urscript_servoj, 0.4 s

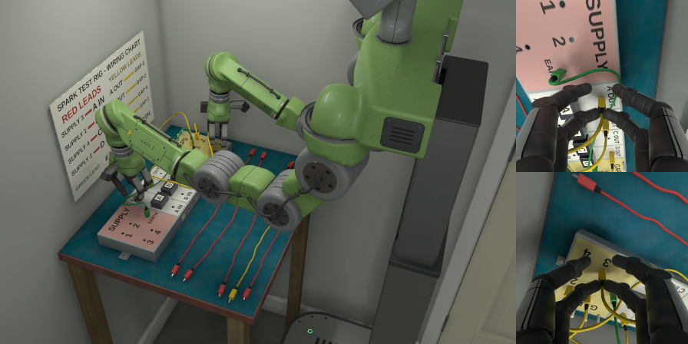R joints 4 -13 78 49 59 -143 -65, 525 -216 79, 8 4 -100, -47 88 0, 26, tips 18 -21 147, 18 21 147, -18 9 143, -18 -9 143. L joints -10 32 42 32 56 -135 -128, 634 82 80, -2 -9 -100, 99 -17 0, 26, tips 18 21 146, 18 -21 147, -18 -9 142, -18 9 143. Torso joints 701. Base. Camera -68 1014 1092, 27 -72 -64, -93 -36 2
servoj([0.0682, -0.2236, 1.3676, 0.8565, 1.0259, -2.4880, -1.1343]) # right
rq_move(202) # right
set_thumb([0.018, -0.021, 0.147]) # right
set_index([0.018, 0.021, 0.147]) # right
set_middle([-0.018, 0.009, 0.143]) # right
set_ring([-0.018, -0.009, 0.143]) # right
servoj([-0.1678, 0.5574, 0.7292, 0.5672, 0.9698, -2.3554, -2.2406]) # left
rq_move(203) # left
set_thumb([0.018, 0.021, 0.146]) # left
set_index([0.018, -0.021, 0.147]) # left
set_middle([-0.018, -0.009, 0.142]) # left
set_ring([-0.018, 0.009, 0.143]) # left
set_torso([0.701])
set_base([0.000, 0.000, 0.0000])

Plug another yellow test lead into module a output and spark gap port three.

servoj([0.0688, -0.2236, 1.3621, 0.8586, 1.0231, -2.4839, -1.1378]) # right
rq_move(201) # right
set_middle([-0.018, -0.004, 0.136]) # right
set_ring([-0.018, 0.004, 0.137]) # right
servoj([-0.1690, 0.5515, 0.7292, 0.5717, 0.9676, -2.3515, -2.2417]) # left
set_index([0.018, -0.021, 0.146]) # left
set_middle([-0.018, 0.004, 0.135]) # left
set_ring([-0.018, -0.004, 0.136]) # left
